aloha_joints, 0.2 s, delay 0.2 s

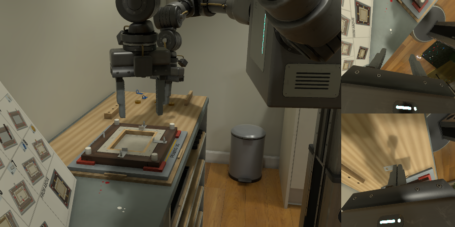R joints 93 59 -104 134 -73 -8 98, 386 -317 87, 5 12 -99, -91 42 0, 1. L joints 129 37 -119 135 -66 20 110, 397 250 236, 0 0 -100, -96 -28 0, 64. Torso joints 800. Base. Camera 300 968 472, 5 -95 -32, -100 -5 1
[2.260, 0.651, -2.075, 2.354, -1.151, 0.341, 1.926, 0.58, 1.632, 1.024, -1.823, 2.335, -1.270, -0.133, 1.718, 0.01, 0.800, 0.000, 0.000, 0.000]

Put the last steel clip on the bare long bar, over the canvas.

[2.258, 0.652, -2.076, 2.356, -1.150, 0.339, 1.927, 0.58, 1.675, 0.660, -1.863, 2.150, -1.197, -0.084, 1.772, 0.00, 0.801, 0.000, 0.000, 0.000]
